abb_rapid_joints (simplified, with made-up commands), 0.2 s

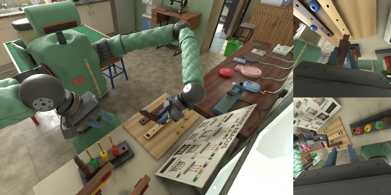R joints 133 65 -108 129 -63 65 89, 587 -204 273, 24 45 -86, -38 -77 -51, 34. L joints 109 34 -107 99 144 -77 93, 689 9 134, -49 -38 -78, 62 -79 0, 27. Torso joints 451. Camera 876 -355 675, -41 58 -70, 81 58 0
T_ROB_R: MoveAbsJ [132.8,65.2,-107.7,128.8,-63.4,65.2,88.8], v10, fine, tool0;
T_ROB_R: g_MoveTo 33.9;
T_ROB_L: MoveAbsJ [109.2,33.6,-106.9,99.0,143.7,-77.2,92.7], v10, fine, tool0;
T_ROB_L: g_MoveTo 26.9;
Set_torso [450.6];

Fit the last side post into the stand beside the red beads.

T_ROB_R: MoveAbsJ [130.2,62.8,-107.8,131.2,-70.4,49.2,97.7], v300, fine, tool0;
T_ROB_L: MoveAbsJ [108.4,37.7,-105.5,104.2,145.0,-64.5,106.7], v150, fine, tool0;
T_ROB_L: g_MoveTo 0.0;
